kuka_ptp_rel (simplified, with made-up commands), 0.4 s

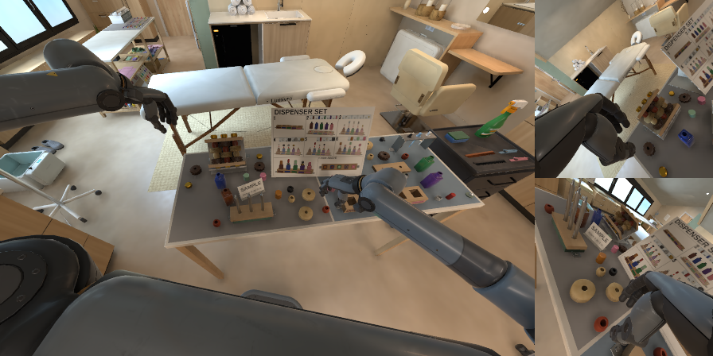R joints 17 59 -40 119 53 -50 3, 508 -163 942, 0 1 -100, 67 74 1, 43, tips 17 17 124, 26 77 125, 6 77 125, -15 77 121. L joints 76 115 -79 127 86 -45 32, 525 393 1190, 0 0 -100, -100 7 0, 26, tips 16 -25 124, 25 -68 125, 6 -68 125, -15 -69 121. Torso joints 775. Base. Camera 124 12 1522, 60 10 -79, 17 -99 0

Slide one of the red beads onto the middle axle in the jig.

R: PTP_REL {A1 -0.41, A2 -0.34, A3 -0.57, A4 -1.70, A5 0.28, A6 1.45, A7 -1.85}
R: GRIP(43.8)
L: PTP_REL {A1 0.02, A2 -0.07, A3 0.04, A4 0.06, A5 -0.13, A6 -0.09, A7 0.17}
L: GRIP(26.2)
